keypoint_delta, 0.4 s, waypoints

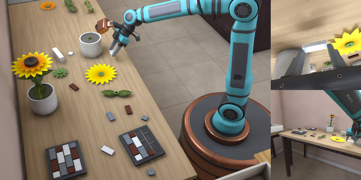R -129 959 1313, -53 83 -17, 30 0 -95, 52. Camera 1017, 0 69 72, 100 0 0

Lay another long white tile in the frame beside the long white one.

R540478344500499488503499498
